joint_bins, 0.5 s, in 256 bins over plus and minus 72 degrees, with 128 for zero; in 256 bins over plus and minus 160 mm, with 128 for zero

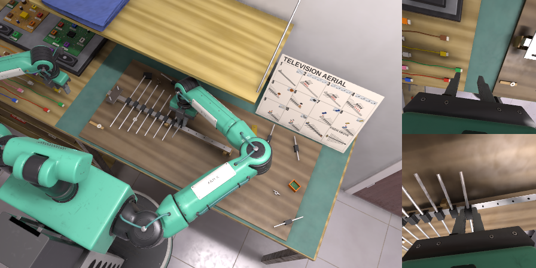R joints 98 32 -104 101 -72 85 66, 527 -118 80, -24 -1 -97, 0 -100 1, 15. L joints 89 82 -84 130 -87 93 -132, 412 383 122, 1 0 -100, 1 -100 0, 40. Torso joints 567. Base. Camera 8 -413 1343, 37 15 -92, 45 -89 4

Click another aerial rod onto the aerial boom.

127 129 127 130 126 126 129 0 128 128 128 128 128 128 128 93 128 128 128 128
